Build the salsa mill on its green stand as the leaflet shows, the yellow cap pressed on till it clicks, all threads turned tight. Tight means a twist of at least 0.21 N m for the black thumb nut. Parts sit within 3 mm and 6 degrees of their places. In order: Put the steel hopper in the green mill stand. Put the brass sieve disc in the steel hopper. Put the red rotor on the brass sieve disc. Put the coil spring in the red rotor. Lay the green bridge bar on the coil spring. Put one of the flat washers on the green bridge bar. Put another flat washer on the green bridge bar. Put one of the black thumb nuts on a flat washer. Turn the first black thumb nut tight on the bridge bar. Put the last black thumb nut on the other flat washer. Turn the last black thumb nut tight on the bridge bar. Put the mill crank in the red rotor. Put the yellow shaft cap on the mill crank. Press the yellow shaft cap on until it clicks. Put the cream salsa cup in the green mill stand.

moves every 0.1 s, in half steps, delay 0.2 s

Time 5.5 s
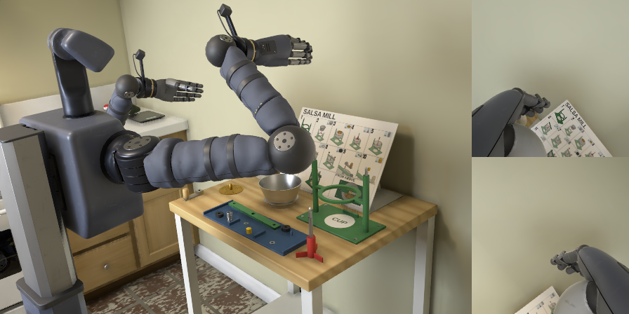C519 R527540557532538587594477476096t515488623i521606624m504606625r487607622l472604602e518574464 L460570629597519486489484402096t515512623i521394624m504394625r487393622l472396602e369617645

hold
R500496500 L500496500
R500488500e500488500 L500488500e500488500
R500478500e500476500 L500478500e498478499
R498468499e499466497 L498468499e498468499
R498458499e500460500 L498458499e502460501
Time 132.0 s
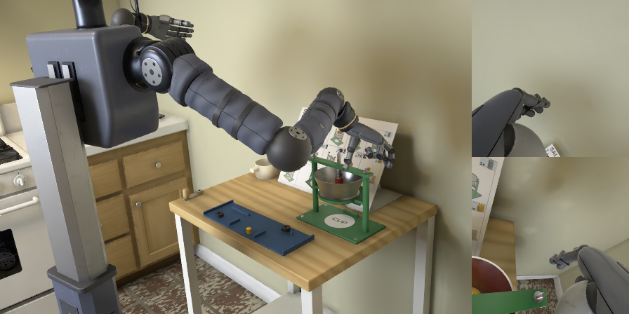C519 R580620553500600500600500507096t515487623i524605624m506606625r490540566l478539559e519579478 L457522653598519499502484401096t515512623i521394624m504394625r487393622l472396602e364568656

R449468483500476500500t499515501i500487500m500488500
R434474485500472500500t499511500i500489500m500488500
R419490490500468500500t500510500i500489500m500488500
R408506497499464502500t500506500i500495500m500489500
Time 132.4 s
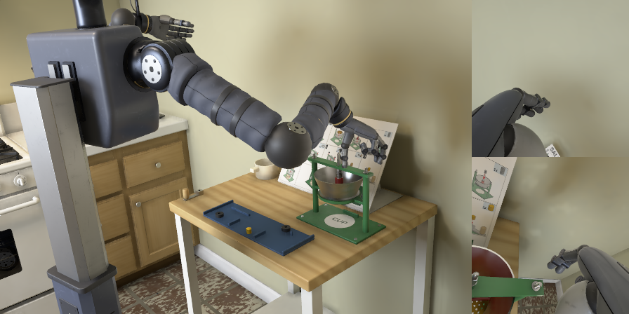C519 R571615550501600500598499520075t515504625i523592625m506594625r490540566l478539559e517571468 L457522653598519499502484401096t515512623i521394624m504394625r487393622l472396602e364568656

R405524502501462503500t500504500i500496500m500495500
R407538506502462501500t500500499i500499500m500499500e464502466
R412546509500464500500t500505500i500497500m500499500r500500498l501500499
R417552512499464502500t500500499i500499500r500500499l501500500
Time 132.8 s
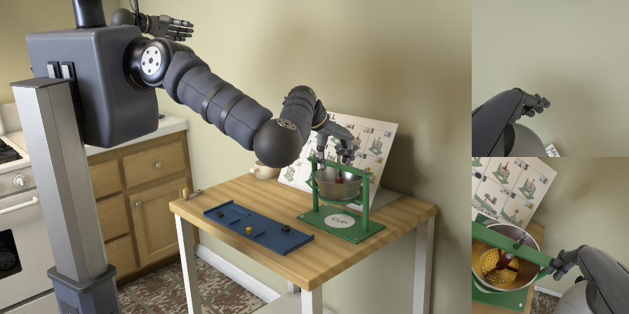C519 R549618550500600500587499549057t515511625i523584625m506583625r490540566l478539559e509570458 L457522653598519499502484401096t515512623i521394624m504394625r487393622l472396602e364568656

R420560516499462502500t500505500i500497500m500495500r500500498l500500499
R425566519500462500500t500499500i500499500m500499500r500500501l500500501
R431570524502462501500
R439574526502462501500
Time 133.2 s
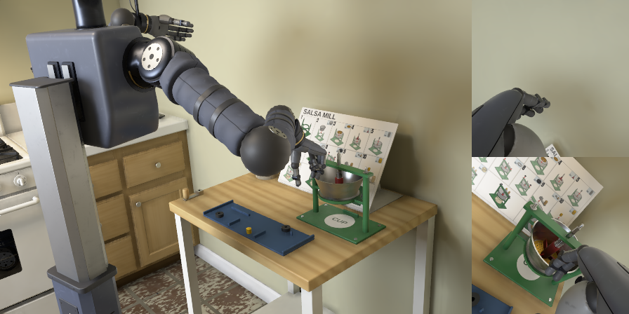C519 R533629553500600500572500569052t515514624i523582625m506580625r490540565l479539559e504573456 L457522653598519499502484401096t515512623i521394624m504394625r487393622l472396602e364568656

R453578530500464500500
R468576532500466500500
R490566531499472502500
R507554528501478503500
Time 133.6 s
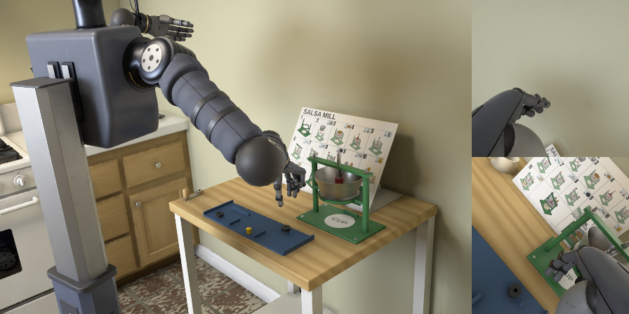C519 R521646559500600500550500586054t515513624i523582625m506581625r490540566l479539560e504580460 L457522653598519499502484401096t515512623i521394624m504394625r487393622l472396602e364568656

R510538518502486501500
R506526509
R502512501500498500500
hold
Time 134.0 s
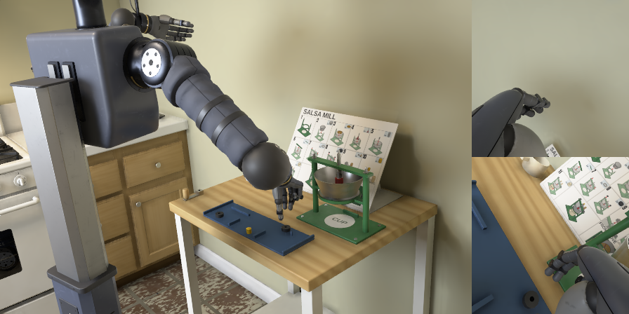C519 R522657564500600500537500593054t515513624i523582625m506581625r490540566l479539560e506583466 L457522653598519499502484401096t515512623i521394624m504394625r487393622l472396602e364568656

hold
R500500500
hold
hold
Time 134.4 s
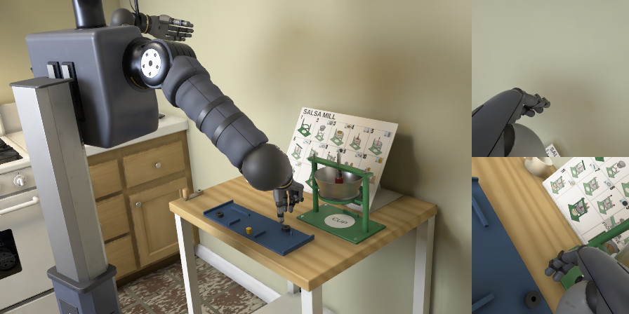C519 R522658564499600500537501593054t515513624i523582625m506581625r490540566l479539560e506583466 L457522653598519499502484401096t515512623i521394624m504394625r487393622l472396602e364568656

R500520500t500505500i500495500m500495500
R500538500
R500544500501500498500i500495500m500495500
R500542500t500504500i500495500m500495500
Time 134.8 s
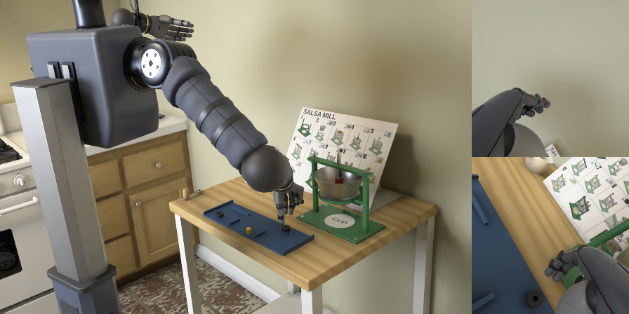C519 R522662564499600500537501593047t515516624i523578626m506578625r490540566l479539560e505585467 L457522653598519499502484401096t515512623i521394624m504394625r487393622l472396602e364568656

R500532500t500504500i500495500m500495500
R502518501i500495500m500495500
Rt500504500i500495500m500495500
R500502500t500504500i500495500m500495500
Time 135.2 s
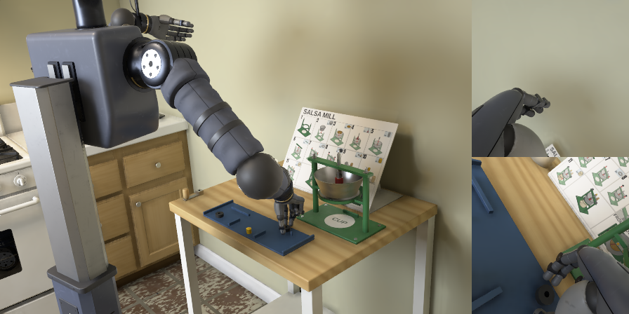C519 R522669564500600500537500593037t515520624i523572626m506572625r490540566l479539560e502589469 L457522653598519499502484401096t515512623i521394624m504394625r487393622l472396602e364568656

Rt500504500i500495500m500495500
Rt500504500i500495500m500495500
Rt500504500i500495500m500495500
Rt500505500i500494500m500495500
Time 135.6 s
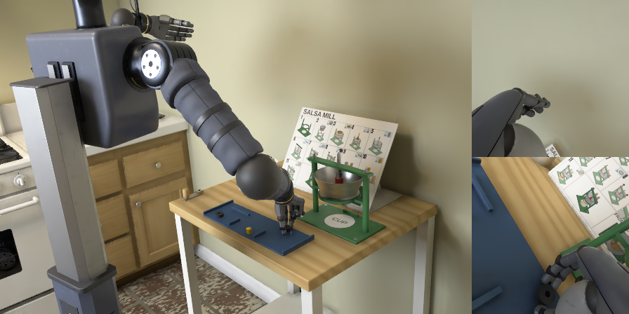C519 R522669564500600500537500593026t515525624i523566626m506565625r490540566l479539560e502589469 L457522653598519499502484401096t515512623i521394624m504394625r487393622l472396602e364568656

Rt500505500i500494500m500495500
Rt500500499i500499500m500495500
Rt500505499i500497499m500498499
R500490500500498500500t501513497i499495498m500497498r500500498l500500498
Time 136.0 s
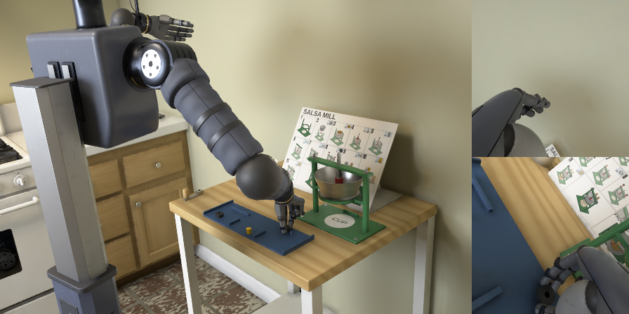C519 R522669564500600500537500593022t515526625i524563626m506561626r490540566l479539560e502589469 L457522653598519499502484401096t515512623i521394624m504394625r487393622l472396602e364568656

R500466500500494500500t502518496i499492498m500495497r500500497l501500497
R503444502500486500500i499492497m500494497
R507434507500474500500t502516496i499490497m500492497r500500497l501501497
R510432514500466500500r500500497
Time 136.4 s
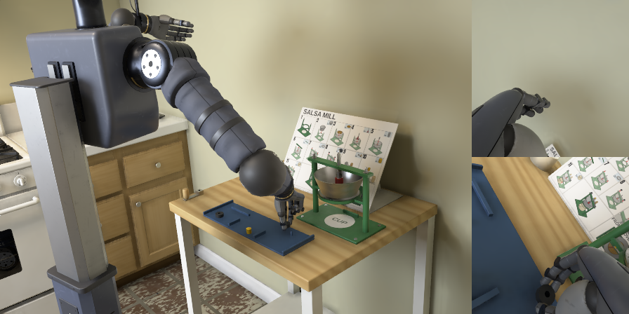C519 R522662564500600500532500595020t515528624i524563626m506562625r490540564l479539557e507584467 L457522653598519499502484401096t515512623i521394624m504394625r487393622l472396602e364568656

R516434517499462502500t502518495i498490497l500500498
R519436519499462502500r500500497l500500498
R524438522500462500500l500500498
R525438525502462501500i498490497r500501497l500501498
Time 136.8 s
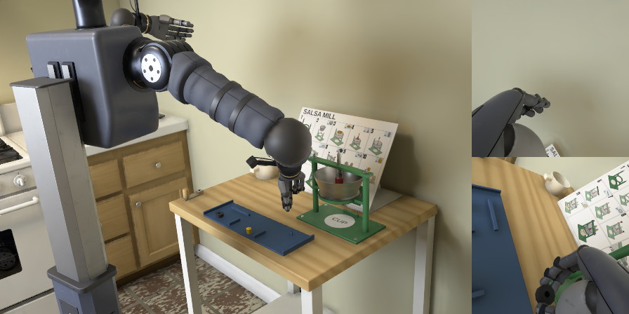C519 R525648568500600499505501600019t515528625i524562626m507561625r490540561l479540555e520568471 L457522653598519499502484401096t515512623i521394624m504394625r487393622l472396602e364568656

R525438527502462501500
R525440527499462502500r500501498l500501498
R527442528499460502500
R528444531502460501500
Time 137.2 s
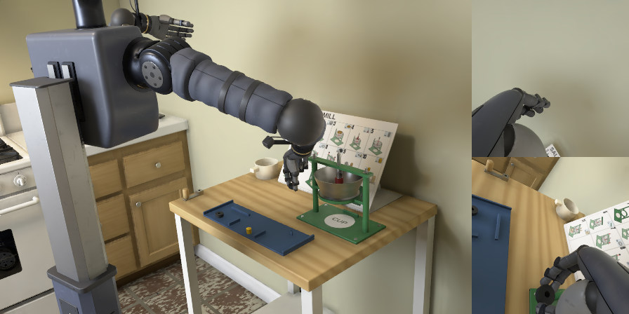C519 R532633574500600499473501596019t515528625i524562626m507561625r490541557l478541552e526564476 L457522653598519499502484401096t515512623i521394624m504394625r487393622l472396602e364568656

R529446532502462501500r500501499l500501499
R531446533500462500500
R533448534500462500500
R533450534500462500500r499501499
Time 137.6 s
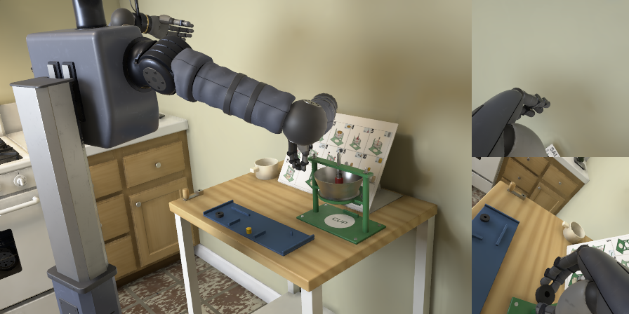C519 R538622580500600500449500586019t515528625i524562626m507561625r490542556l478542551e529567486 L457522653598519499502484401096t515512623i521394624m504394625r487393622l472396602e364568656

R534454537498462499500
R535462538498464499500t503519495
R533472534500468500500
R526490526500474500500
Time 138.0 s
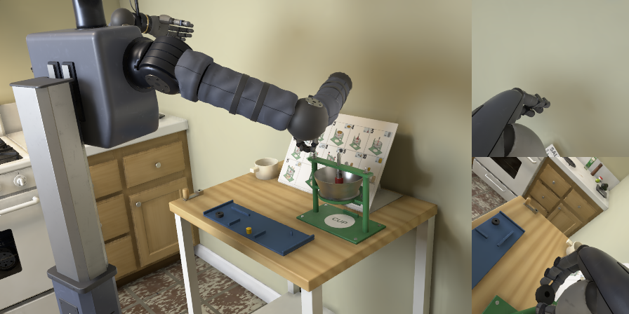C519 R545612588500600500427500568019t515528625i524562626m507561625r490542556l478542551e532569504 L457522653598519499503484401096t515512623i521394624m504394625r487393622l472396602e364568656

R516514517498482499500
R506528509498490499500
R502528501
R501520498
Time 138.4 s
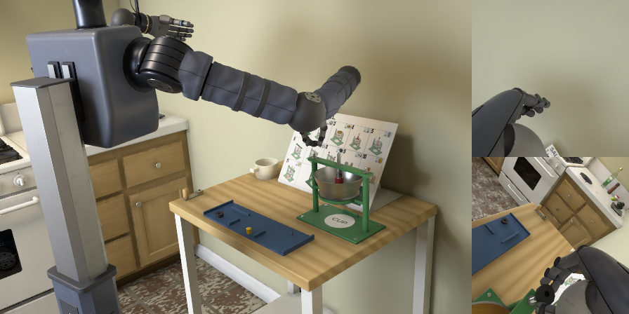C519 R549615593500600499417500556019t516528625i524563626m507561625r490542556l478542551e532569515 L457522653598519499502484401096t515512623i521394624m504394625r487393622l472396602e364568656

R500510500501500498500
hold
hold
hold
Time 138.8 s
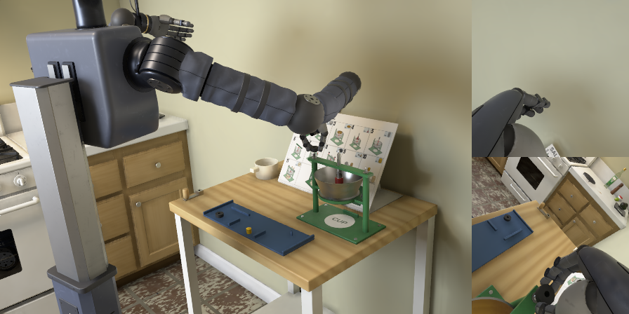C519 R549617593500600500417500556019t516528625i524563626m507561625r490542556l478542551e532570515 L457522653598519499502484401096t515512623i521394624m504394625r487393622l472396602e364568656

R500504500499500502500
R499510502496500502500
R499512502496500502500
R499514502
R500514500
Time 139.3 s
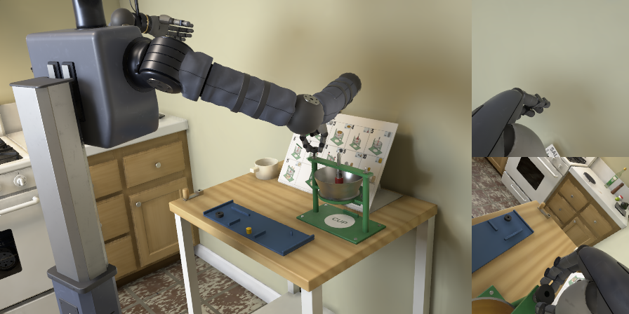C519 R549619593499600498417500556019t516528625i524563626m507561625r490542556l478542551e532571516 L457522653598519499502484401096t515512623i521394624m504394625r487393622l472396602e364568656

R500512500
hold
hold
hold
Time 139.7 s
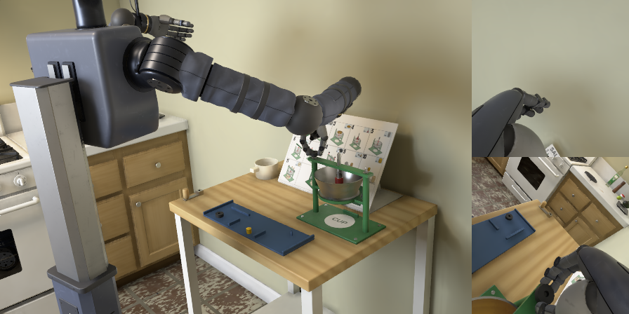C519 R549621593499600498417500556019t516528625i524563626m507561625r490542556l478542551e531572517 L457522653598519499502484401096t515512623i521394624m504394625r487393622l472396602e364568656

hold
hold
R500502500500542500500t502521493i498488496m499492496r500501500
R501502498500582500500i498487496
R502500497501598498500m499492497e494496403
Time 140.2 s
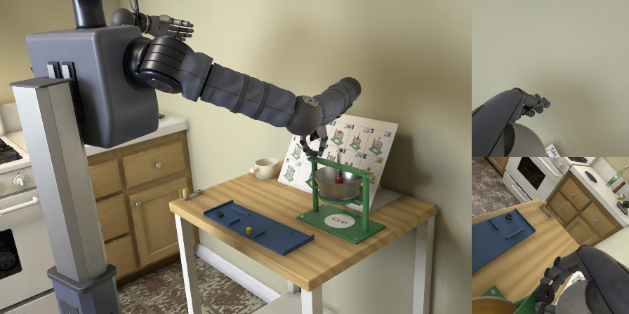C519 R549621593499600498425501566019t516528625i524563626m506560625r490543556l478542551e531572513 L457522653598519499502484401096t515512623i521394624m504394625r487393622l472396602e364568656

R502502497501598498500
R501502498501594498500
R500502500501592498500e482514449
R497502501501592498500e465552474
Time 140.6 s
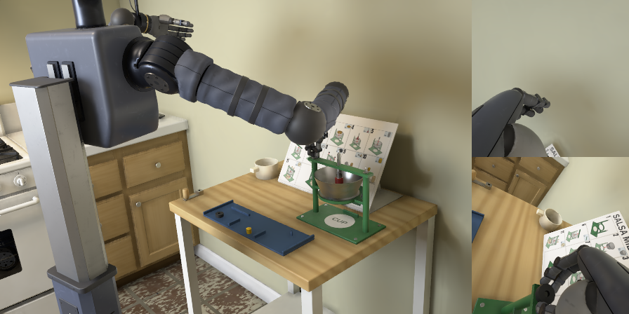C519 R549621592499600499487501599019t515529624i524563626m506561625r490543556l478542551e530571495 L457522653598519499502484401096t515512623i521394624m504394625r487393622l472396602e364568656

R498502499500594500500e460564492
R499502497500596500500
R498502499498598499500
R498502499498600499500
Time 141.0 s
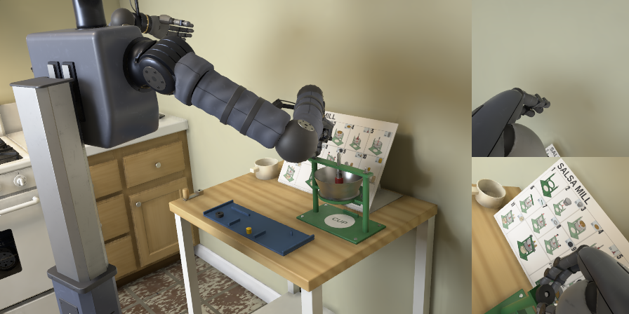C519 R549621592499600501554500584019t514528624i524562626m506561625r490543556l478542551e523581493 L457522653598519499502484401096t515512623i521394624m504394625r487393622l472396602e364568656

R498502499498600499500
R497502501498598499500
R497502501497598501500
R497502501497586501500t505521493
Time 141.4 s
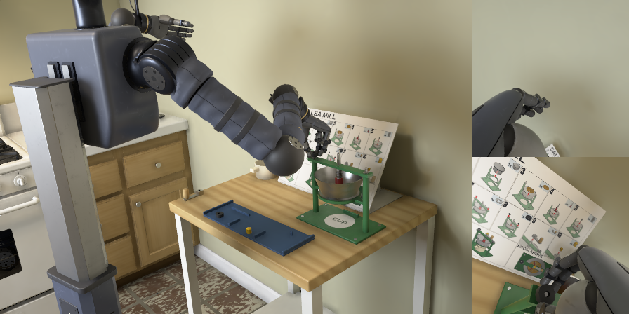C519 R549621592500600502599500517019t514528624i524562626m506561625r490543556l478542551e516593506 L457522653598519499502484401096t515512623i521394624m504394625r487393622l472396602e364568656

R496502502496566500500
R496502502497538501500
R496500502497514501500
hold
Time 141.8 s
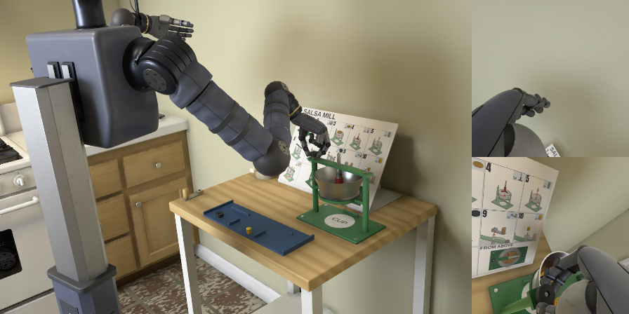C519 R549621592501600501597499477019t515528624i524562626m506561625r490543556l478542551e511597521 L457522653598519499502484401096t515512623i521394624m504394625r487393622l472396602e364568656

R496502502499500502500
Rt504519495i497488496m500492497
R496500502499496502500t502509498i499495498m500496498
R499502502499488502500t500499500i501500500m500501500
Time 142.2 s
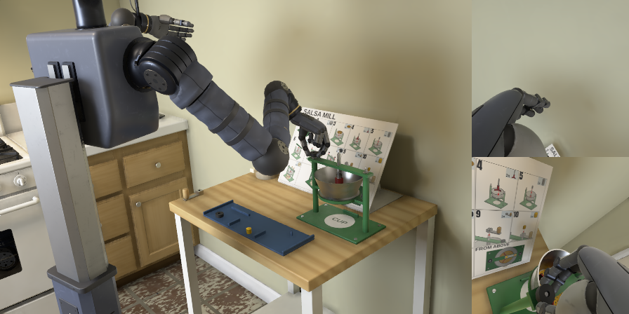C519 R549621592501600500597499475019t515529624i524563626m506561625r490543556l478542551e511597522 L457522653598519499502484401096t515512623i521394624m504394625r487393622l472396602e364568656

R499502502499458502500t500498500i501501500m500502500
R499502502500422500500t500497500i500503500m500503500
R500502500500402500500t500496500i499504500m500504500e533466401
R499500497502396501500t500495500i499507500m500507500r500499502l500499501
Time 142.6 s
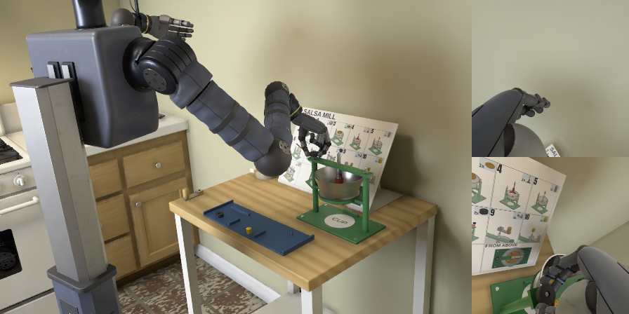C519 R549621592501600500599500517024t515526624i525565626m505564626r490543556l478542551e514596513 L457522653598519499502484401096t515512623i521394624m504394625r487393622l472396602e364568656

R501500498501396503500t500498500i499505500r500500504l501497503
R500500500500396500500i500502499m501504500r500499504l501498506
R502498501502396501500t500501500m501501500r500498507l501499504
R502498501502398501500l500500502e541426471
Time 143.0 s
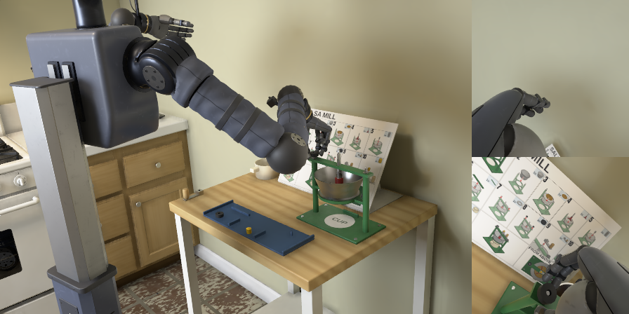C519 R549622592500600499557501582033t515523624i524570626m506570626r490542560l478540555e521584495 L457522653598519499502484401096t515512623i521394624m504394625r487393622l472396602e364568656

R504498500502404501500r500500503l500500502e546420491
R506498499502414501500r500500502e536440510
R506498499502416501500r500500502
R503498502499410502500l500500502
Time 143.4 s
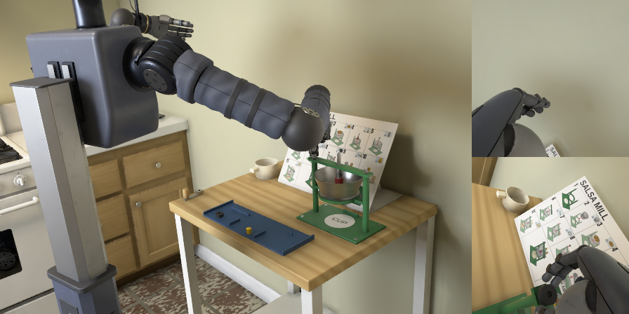C519 R549621592500600500499500600032t515523624i524570625m507570626r490541564l478540557e529570492 L457522653598519499502484401096t515512623i521394624m504394625r487393622l472396602e364568656

R501500503499402502500
R499500502502398501500
R499500502502396501500l501500501
R499500502500394500500
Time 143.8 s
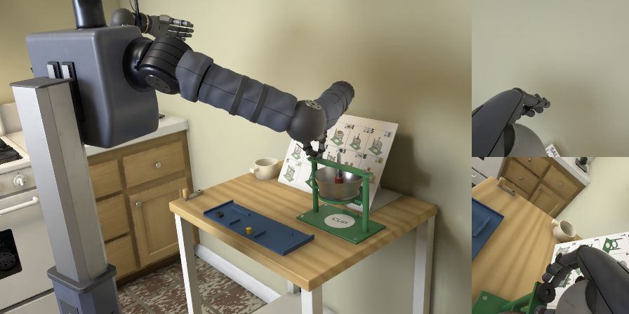C519 R550621592500600500434500575032t515523624i524570625m507570626r490541566l478540559e531571508 L457522653598519499502484401096t515512623i521394624m504394625r487393622l472396602e364568656

R499498502498398499500l501499501
R499498502498418499500
R500498500498442499500
R501500498498468499500
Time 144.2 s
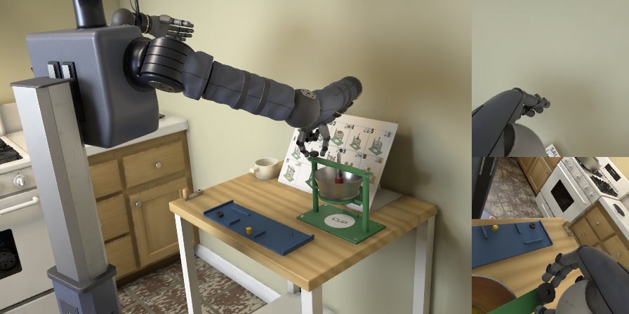C519 R549621593499600500400499507032t515523624i524570625m507570626r490541566l479539560e531568530 L457522653598519499503484401096t515512623i521394624m504394625r487393622l472396602e364568656

hold
hold
hold
hold
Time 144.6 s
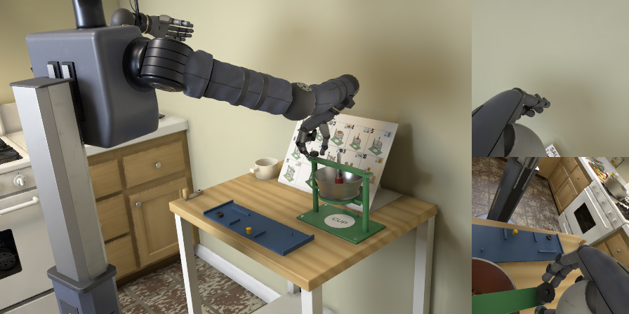C519 R550621592499600500400499498032t515523624i524570625m507570626r490541566l479539560e531567534 L457522653598519499502484401096t515512623i521394624m504394625r487393622l472396602e364568656

hold
hold
R499500502
hold
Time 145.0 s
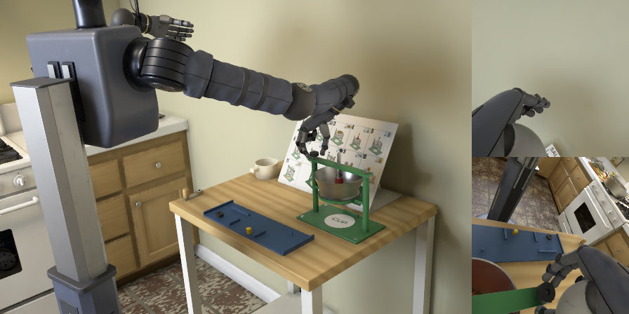C519 R549621593499600500400499499032t515523624i524570625m507570626r490541566l479539560e530567534 L457522653598519499502484401096t515512623i521394624m504394625r487393622l472396602e364568656

hold
hold
R498500499501506498500t500509500i500492500m500491500
R498500499501518498500t500512500i500488500m500487500
R501500498500550500500t500512500i500489500e508510449
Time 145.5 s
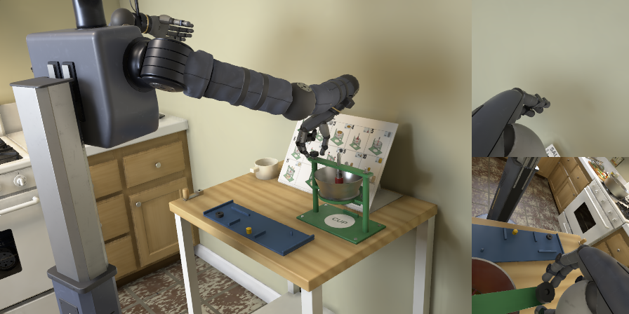C519 R549621593500600500400500499032t515524624i524570625m507570626r490541566l479539560e531567533 L457522653598519499502484401096t515512623i521394624m504394625r487393622l472396602e364568656

R502500497500582500500t501505498i499499499m500500498l500500499
R502502497500598500500t503512495i498496497m499499496r500500497l500500498
R502502497502602501500t504519493i497493497m499495496l501500497
R499500497502604501500i498492497r500500497e496504392
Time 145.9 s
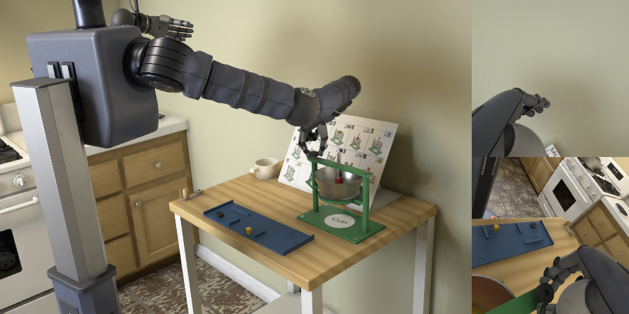C519 R550622593500600499414501551020t513529624i524565625m506563625r490541566l479539559e532571518 L457522653598519499502484401096t515512623i521394624m504394625r487393622l472396602e364568656

R498498499500602500500t504518495i498489497m500492498r500500497l501501497
R496498500501596498500r500500497
R496500500503592499500l500500498
R496500500503590499500t505519494r500500497l500500498e481516455
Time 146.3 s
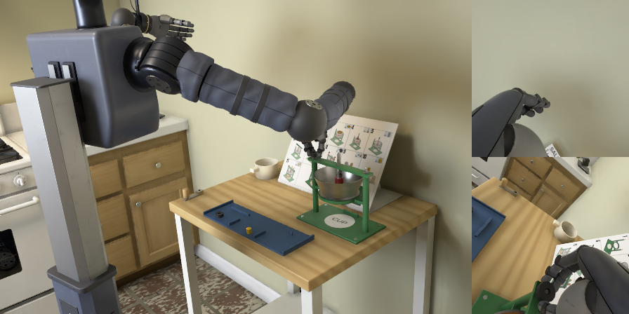C519 R550622592500600499464501593018t513531624i524565625m506562625r490540562l479539556e531570497 L457522653598519499502484401096t515512623i521394624m504394625r487393622l472396602e364568656

R494500501500588500500e466554479
R493500503500590500500r500501497l500501498e453580504
R496500502500598500500e453580523
R496500502501602498500
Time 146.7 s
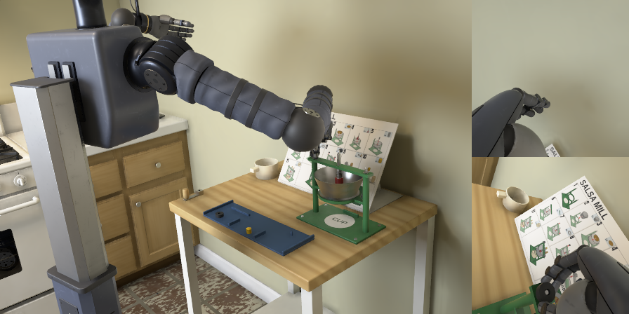C519 R550622592499600499530501596018t513531624i524564625m506562625r490540559l479540554e524579492 L457522653598519499502484401096t515512623i521394624m504394625r487393622l472396602e364568656

R495500504499602497500t506519494r500501498l500501498
R497500505498604499500
R497500505500604500500
R497498505498594499500t507519494r499501499l500501500
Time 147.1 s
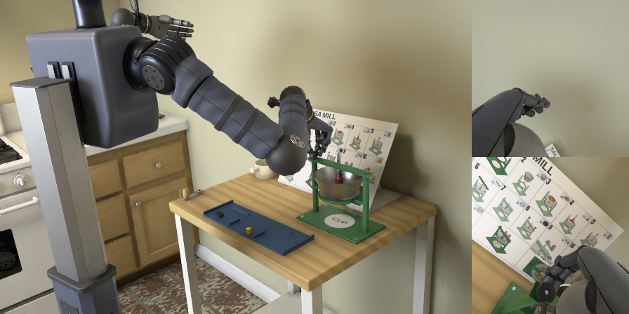C519 R549622592499600500591500541018t513530624i524564625m506562625r490542557l478541551e516592503 L457522652598519499502484401096t515512623i521394624m504394625r487393622l472396602e364568656

R499498506498572499500
R499498506498548499500
R499498506498522499500
hold
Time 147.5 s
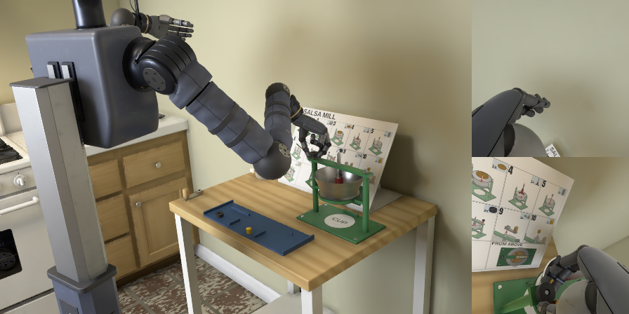C519 R549622592500600500599500487018t513531624i524564625m506562625r490542556l478542551e510598519 L457522653598519499502484401096t515512623i521394624m504394625r487393622l472396602e364568656

hold
R500498504500500500500
R500498504500498500500t504511497i499494498m500496498
R501498506500492500500t500501500i500499500m500499500
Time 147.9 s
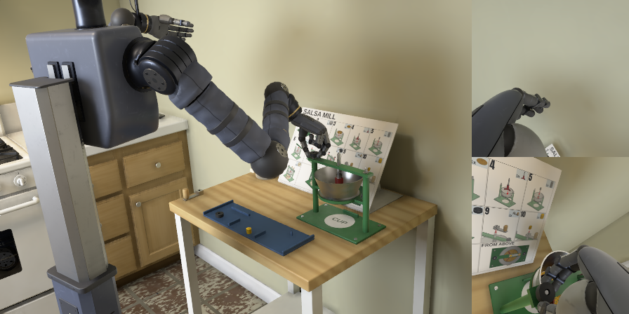C519 R549622592500600500599500484018t513530624i524564625m506562625r490542556l478542551e510598520 L457522652598519499502484401096t515512623i521394624m504394625r487393622l472396602e364568656

R501498506500472500500t500499500i500501500m500501500
R501500506500436500500t500498500i500503500m500503500e523482436
R501500503500410500500t501497500i500504500m500504500
R500500500500404500500t501496500i500505500m500506500r500499502l500499501
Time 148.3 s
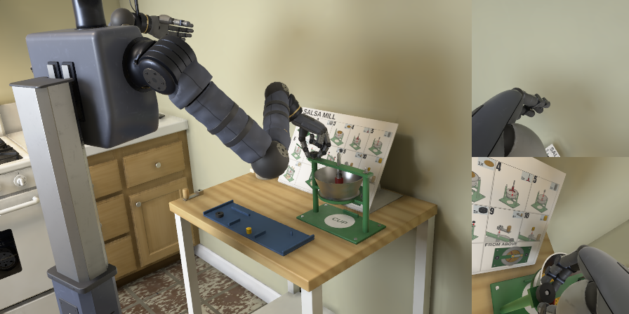C519 R549622592500600500600500500022t513528625i524566625m506563625r490542556l478542551e513596513 L457522653598519499502484401096t515512623i521394624m504394625r487393622l472396602e364568656

R500500500502404501500t501496500i500502500m500505500r500499504l501498503
R500500500502404501500l501498506
R501500498502404501500t501499500m500501500r500499506l500499504
R503500499502406501500l500500502
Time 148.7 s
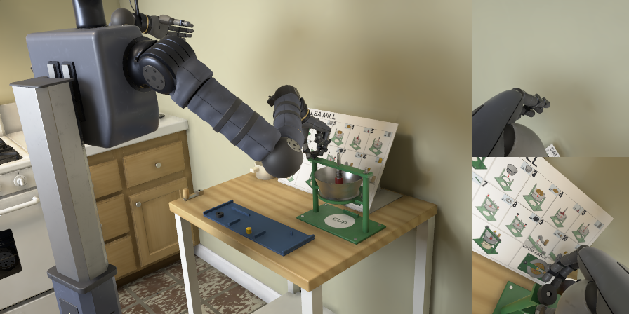C519 R549622592500600500569500573032t514523625i524570625m506570625r490541559l478540554e519587496 L457522653598519499502484401096t515512623i521394624m504394625r487393622l472396602e364568656

R504498500502408501500r500500503l500500502
R504498500500410500500r500500502e528462508
R503500499500410500500r500500502
R502500501502408501500l501500501
